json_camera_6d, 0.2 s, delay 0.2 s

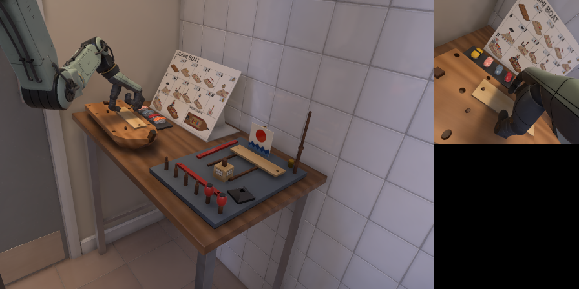R -357 -130 1174, -11 93 34, 79 -12 60, 32, tips 22 22 129, 22 91 133, 8 54 76, -13 52 68. Base. Camera 1372, 10 -88 -46
{"arm": {"position": [-0.357, -0.130, 1.174], "rotation": [-0.603, -0.339, 0.723, 0.790, -0.123, 0.601], "gripper": 0.032, "thumb": [0.022, 0.022, 0.129], "index": [0.022, 0.091, 0.133], "middle": [0.008, 0.054, 0.076], "ring": [-0.013, 0.052, 0.068]}, "base": [0.000, 0.000, 0.000]}

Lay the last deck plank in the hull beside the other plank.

{"arm": {"position": [-0.306, -0.156, 1.137], "rotation": [-0.423, -0.384, 0.821, 0.895, -0.035, 0.444], "gripper": 0.033, "thumb": [0.021, 0.020, 0.132], "index": [0.021, 0.092, 0.134], "middle": [0.008, 0.053, 0.087], "ring": [-0.013, 0.049, 0.079]}, "base": [0.000, 0.000, 0.000]}
